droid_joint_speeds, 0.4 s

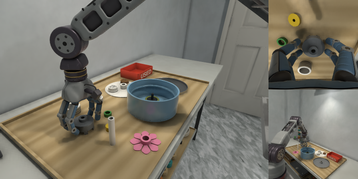R joints -34 54 72 0 54 -56, 877 383 40, 0 0 -100, 0 100 0, 68, tips 19 -42 146, 18 42 146, -18 43 147, -18 -42 147. Torso joints 361. Base. Camera 509 640 362, 50 -75 -44, -83 -56 1

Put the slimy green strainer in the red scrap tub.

[0.00, -0.09, -0.01, 0.00, 0.10, 0.00, 0.46, 0.000, 0.000, 0.000, 0.000, 0.000, 0.000, 0.000, -0.004, 0.000, 0.000, 0.000, 0.000, 0.000, 0.000, 0.000, 0.000]
